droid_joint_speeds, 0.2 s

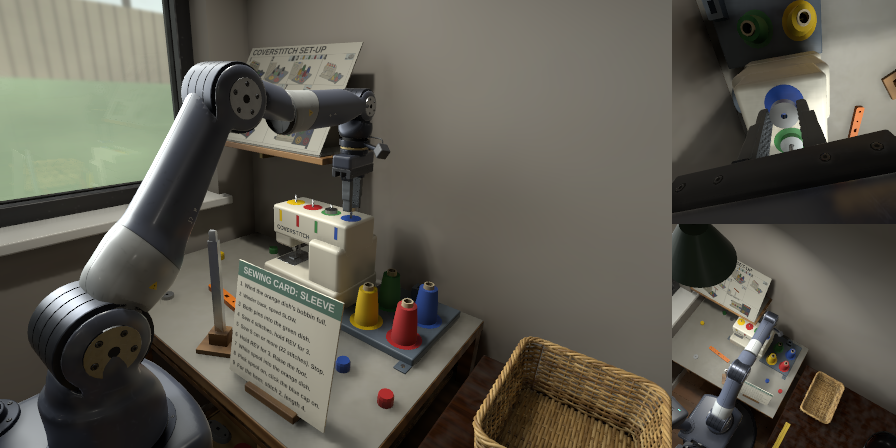R joints -1 42 45 0 93 -96, 622 13 270, 0 0 -100, -99 -13 0, 31. Torso joints 421. Base. Camera -62 -491 520, 73 59 -33, 64 -77 4

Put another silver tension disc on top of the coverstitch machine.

[0.00, 0.00, 0.10, 0.00, -0.10, 0.00, 0.76, 0.000, 0.000, 0.000, 0.00]
